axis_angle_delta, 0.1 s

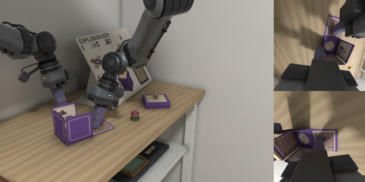R 351 -46 15, -25 32 -91, 55 -73 -41, 0. L 366 57 72, -9 -25 -97, -79 -57 22, 0. Base. Camera -436 -154 410, 94 -4 -33, -4 -100 0

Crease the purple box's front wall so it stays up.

right position: -0.2 0.0 -0.4; rotation: -0.52 0.24 -0.82 0.3; gripper: 0.0
left position: -2.0 -1.5 -0.6; rotation: 0.04 1.00 0.00 0.5; gripper: 0.0
base: 0.0 0.0 0.0
